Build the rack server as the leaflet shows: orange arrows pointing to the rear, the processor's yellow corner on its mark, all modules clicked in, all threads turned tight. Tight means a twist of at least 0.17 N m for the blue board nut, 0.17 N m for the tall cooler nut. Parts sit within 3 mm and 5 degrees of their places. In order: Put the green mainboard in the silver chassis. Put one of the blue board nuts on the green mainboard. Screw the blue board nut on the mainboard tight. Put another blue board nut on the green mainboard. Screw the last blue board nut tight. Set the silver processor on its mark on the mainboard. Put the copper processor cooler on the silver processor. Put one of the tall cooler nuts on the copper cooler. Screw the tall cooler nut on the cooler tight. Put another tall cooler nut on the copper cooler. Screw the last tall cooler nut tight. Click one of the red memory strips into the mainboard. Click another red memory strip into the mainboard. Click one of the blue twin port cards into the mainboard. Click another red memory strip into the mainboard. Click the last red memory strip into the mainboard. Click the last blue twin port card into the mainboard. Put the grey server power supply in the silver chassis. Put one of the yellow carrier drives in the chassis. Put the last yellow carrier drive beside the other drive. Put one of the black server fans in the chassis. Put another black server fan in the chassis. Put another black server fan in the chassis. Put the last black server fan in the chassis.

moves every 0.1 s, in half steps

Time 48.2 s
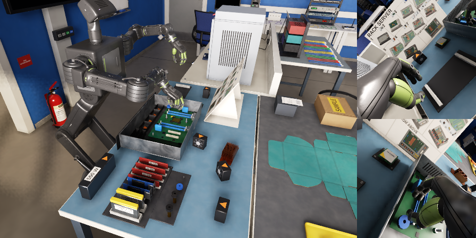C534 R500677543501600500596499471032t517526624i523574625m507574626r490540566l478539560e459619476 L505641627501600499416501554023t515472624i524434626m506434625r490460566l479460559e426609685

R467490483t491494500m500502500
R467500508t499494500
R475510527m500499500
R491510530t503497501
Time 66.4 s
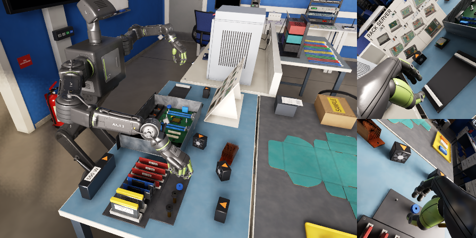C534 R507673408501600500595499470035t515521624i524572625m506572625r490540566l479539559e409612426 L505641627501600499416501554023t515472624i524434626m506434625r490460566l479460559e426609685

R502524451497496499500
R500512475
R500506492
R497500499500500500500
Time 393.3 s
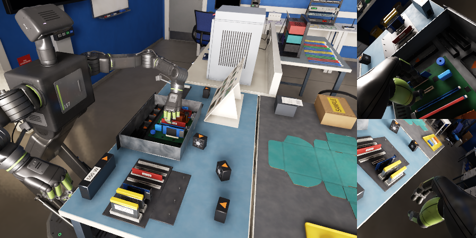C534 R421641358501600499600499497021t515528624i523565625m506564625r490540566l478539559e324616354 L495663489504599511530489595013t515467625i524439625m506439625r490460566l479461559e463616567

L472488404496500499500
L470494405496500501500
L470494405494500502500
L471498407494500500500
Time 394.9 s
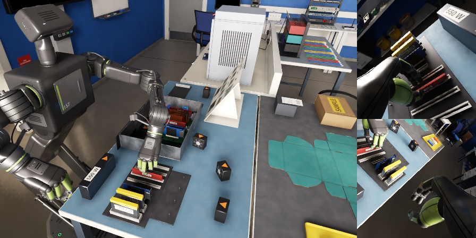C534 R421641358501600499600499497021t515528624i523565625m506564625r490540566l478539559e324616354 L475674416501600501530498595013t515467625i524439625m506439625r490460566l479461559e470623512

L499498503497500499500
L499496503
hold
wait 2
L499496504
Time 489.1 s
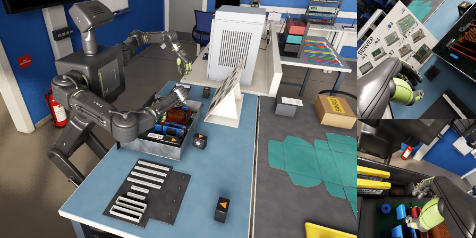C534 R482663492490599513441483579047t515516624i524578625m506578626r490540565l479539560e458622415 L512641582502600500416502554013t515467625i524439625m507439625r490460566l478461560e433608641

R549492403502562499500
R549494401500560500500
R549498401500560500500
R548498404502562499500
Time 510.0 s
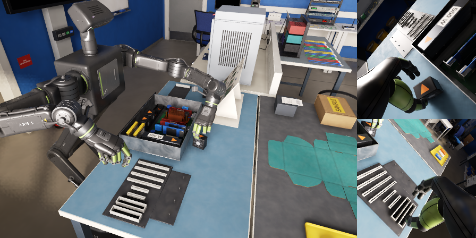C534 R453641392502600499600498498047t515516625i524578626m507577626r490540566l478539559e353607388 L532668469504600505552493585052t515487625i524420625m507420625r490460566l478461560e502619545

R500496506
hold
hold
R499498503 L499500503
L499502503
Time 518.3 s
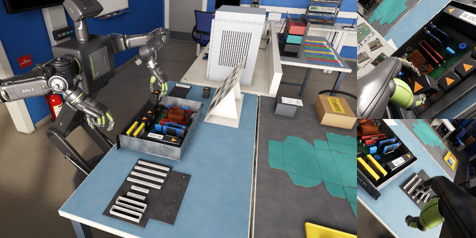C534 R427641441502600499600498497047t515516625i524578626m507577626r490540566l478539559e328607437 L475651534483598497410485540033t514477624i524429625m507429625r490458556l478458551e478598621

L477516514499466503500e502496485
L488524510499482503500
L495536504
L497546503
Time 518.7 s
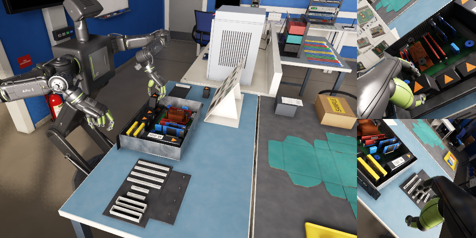C534 R427641441502600499600498497047t515516625i524578626m507577626r490540566l478539559e328607437 L473658535482598495406484529033t514477624i524429625m507429625r490458556l478458551e479600620

L499548503
L499540503
L499524503
L499508503
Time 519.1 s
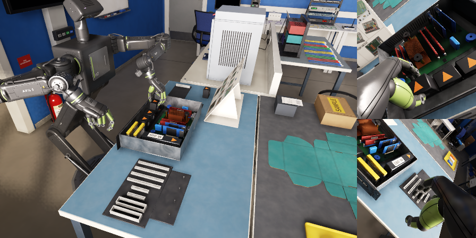C534 R427641441502600499600498497047t515516625i524578626m507577626r490540566l478539559e328607437 L473665535482598495406484530033t514477624i524429625m507429625r490458556l478458551e479605619

L499502503
hold
hold
L499500503
L497504505498500501500
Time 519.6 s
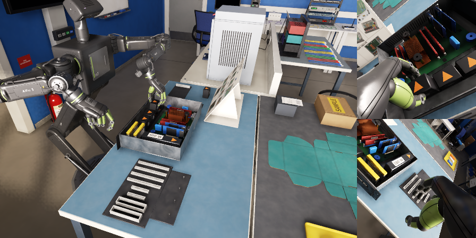C534 R427641441502600499600498497047t515516625i524578626m507577626r490540566l478539559e328607437 L473666535482598495406484530033t514477624i524429625m507429625r490458556l478458551e479606619

L497506505
L499508504498500501500
hold
L501502504
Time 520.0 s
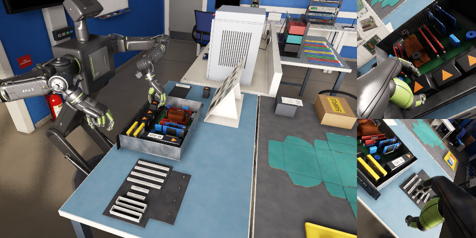C534 R427641441502600499600498497047t515516625i524578626m507577626r490540566l478539559e328607437 L473668535481598494406484530033t514477624i524429625m507429625r490458556l478458551e479607620

L504498505
L506498506
L506498506
L504500507499500496500
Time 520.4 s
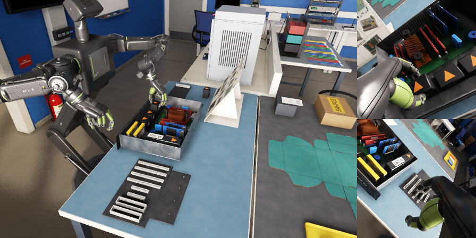C534 R427641441502600499600498497047t515516625i524578626m507577626r490540566l478539559e328607437 L474668536481598494406484530033t514477624i524429625m507429625r490458556l478458551e479608621

L497500505498500492500e500494500
L493502504497500490500
L492502502499498490500
L494502502499498492500
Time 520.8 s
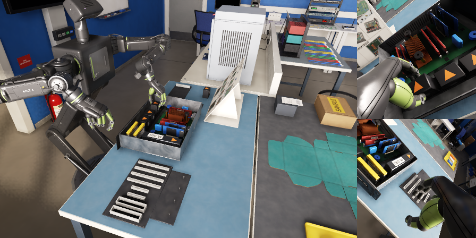C534 R427641441502600499600498497047t515516625i524578626m507577626r490540566l478539559e328607437 L473669536487599492405490529033t514477624i524429625m507429625r490458556l478458551e479607621

L494506500504500492500
L493508498508500491500
L492506496508500493500
L495502497505500496500
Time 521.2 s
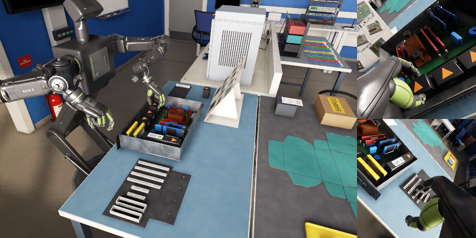C534 R427641441502600499600498497047t515516625i524578626m507577626r490540566l478539559e328607437 L472671536493600496404494529033t514477624i524429625m507429625r490458556l478458551e480608616

L496500499
hold
hold
hold
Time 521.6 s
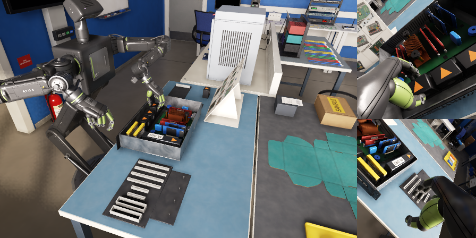C534 R427641441502600499600498497047t515516625i524578626m507577626r490540566l478539559e329607437 L472671535493600497404494529033t514477624i524429625m507429625r490458556l478458551e480608615

L499500503t503477494i499513497m499512496r500499500l501500501
L499504503t505460484i498522493m499520491r500499501l501501501
L498510501t508446470i496530488m499528486
L498514501t508446469i496530488
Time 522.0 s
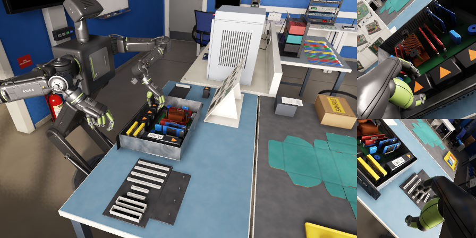C534 R427641441502600499600498497047t515516625i524578626m507577626r490540566l478539559e328607437 L472673535493600497404494529031t514476624i522430625m511430624r490457557l479459552e480608614

L499516503t509445468i497531488m497528486r500500499l500500499
L497514503
L496520501
L496526501503502501500
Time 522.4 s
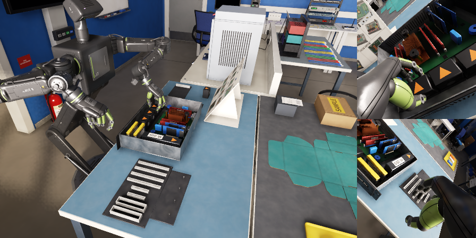C534 R427641441502600499600498497047t515516625i524578626m507577626r490540566l478539559e329607437 L472674535494600497404495528031t514479625i533434624m499433623r490457556l478459551e480610614

L495528504t509442466i488525490m506524489
L493530504
L493530504
hold
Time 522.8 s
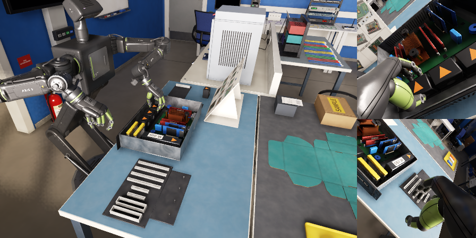C534 R427641441502600499600498497047t515516625i524578626m507577626r490540566l478539559e328607437 L472674535494600497404496528031t515477624i530432625m503431623r490457556l478459551e480610614

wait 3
L496526501
L496522501
L496514501
L494504502e500494500
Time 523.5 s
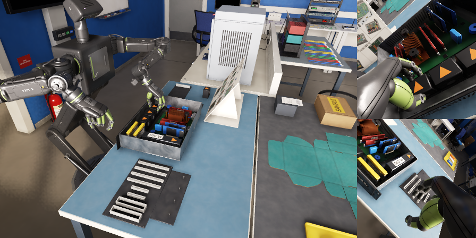C534 R427641441502600499600498497047t515516625i524578626m507577626r490540566l478539559e328607437 L472674535494600497404495528031t515477624i530432625m503431624r490457556l478459551e480610614

L494498502e501494497
L496494501e499492498
L496492501
L494490502
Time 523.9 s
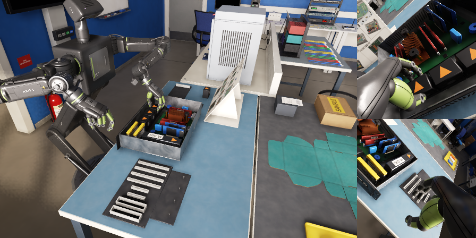C534 R427641441502600499600498497047t515516625i524578626m507577626r490540566l478539559e328607437 L472674535494600498404494528031t515477624i530431625m503430624r490457556l478459551e480609614

L496488501t508444468i490528489m502527488
hold
hold
Lm493527486
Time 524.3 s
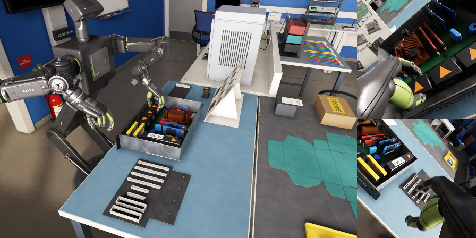C534 R428641441502600499600498497047t515516625i524578626m507577626r490540566l478539559e328607437 L472673535494600498404495528031t515477624i529431625m511431624r490457556l478459551e480608614

hold
hold
Lt503468489i495515496m494515494
L496490501t500499500i501500500m499500500
Lt500502500i500498500m500498500
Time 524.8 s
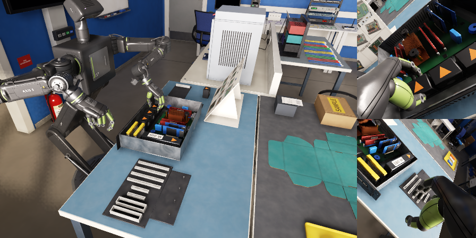C534 R428641441502600499600498497047t515516625i524578626m507577626r490540566l478539559e328607437 L472673535494600498404495528033t515478624i529430626m511430625r490457556l478459551e480608614

Lt501504500i501496500m502497500
Lt501510499i499491499m501491500r500501502l500501501
Lt500509500i498491500m499490500r500503503l501502505
Lt500504500i495495500m496492500r500502506
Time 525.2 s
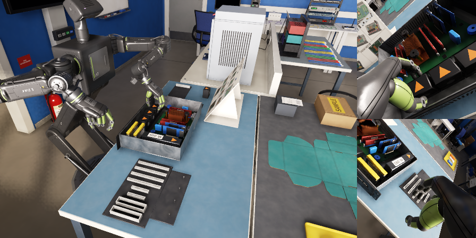C534 R427641441502600499600498497047t515516625i524578626m507577626r490540566l478539559e328607437 L472672535494600498404494529049t515486624i529421625m512421625r490459558l478460552e480608614

Lt500499500i496501500m495501500r500501504
L499500503t500497500i497503500m496504500r500500503
L499502503m497504500r500500502l500500502
L499498503i499501500r500500502
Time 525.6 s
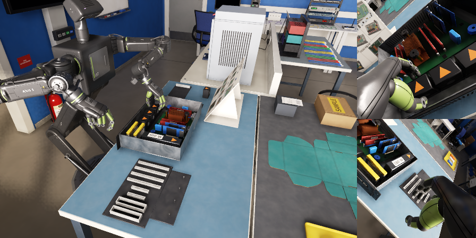C534 R427641441502600499600498497047t515516625i524578626m507577626r490540566l478539559e328607437 L472673535493600498404494529047t515484624i524422625m507422625r490460562l479461556e480608614

L499490503r500500502
L501478504r500500502l500500502
L507468508r500500502
L521464521r500500502
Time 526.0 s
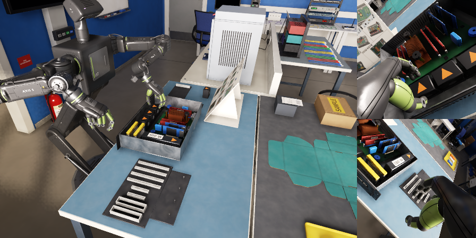C534 R427641441502600499600498497047t515516625i524578626m507577626r490540566l478539559e328607437 L473669536493600498404494529047t515484624i524423625m506422625r490460565l478461559e480606615

L538466534l501500501
L557472549
L572478561e484484581
L580484567502502499500
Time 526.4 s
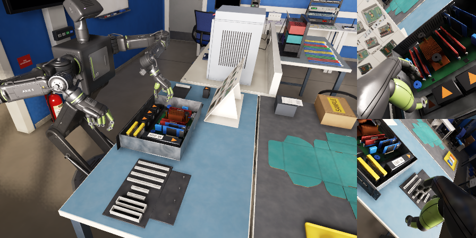C534 R427641441502600499600498497047t515516625i524578626m507577626r490540566l478539559e328607437 L485663545493600498404494529047t515484624i524423625m506422625r490460566l479461559e477603629

L582488568
L582494568
L582498568
L582502568e476502551
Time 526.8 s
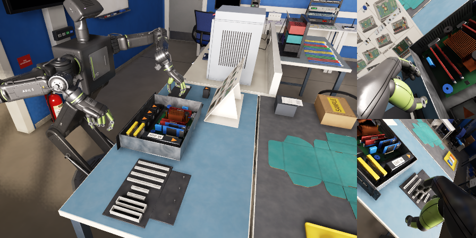C534 R427641441502600499600498497047t515516625i524578626m507577626r490540566l478539559e328607437 L503662560494600499405494530047t515484624i524423625m506422625r490460566l479461559e472603644

L582504568501500497500
L582504568
L582506568
L583506570
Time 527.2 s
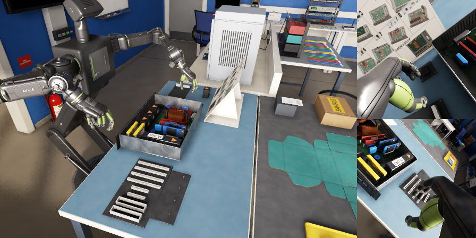C534 R427641441502600499600498497047t515516625i524578626m507577626r490540566l478539559e328607437 L522663575494600500405494530047t515484624i524423625m506422625r490460566l479461559e468605652

L583506570502502499500
L584506568e500502500
L584508568e506502492
L577506564501500497500
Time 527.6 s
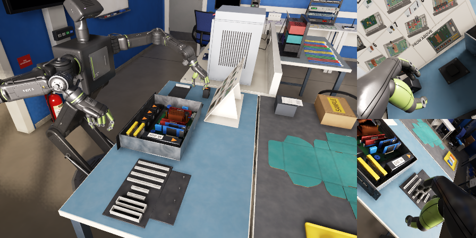C534 R427641441502600499600498497047t515516625i524578626m507577626r490540566l478539559e328607437 L541665590494600501405494531047t515484624i524423625m506422625r490460566l479461559e468606652

L566508557
L552508544
L532508530
L517504514
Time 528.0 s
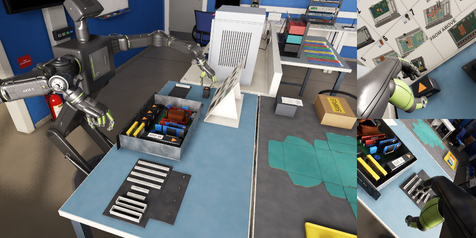C534 R428641441502600499600498497047t515516625i524578626m507577626r490540566l478539559e328607437 L553667599494600502405494530047t515484624i524423625m506422625r490460566l479461559e470609650

hold
hold
hold
L499498503
L499500503t500503500i500497500m500498500
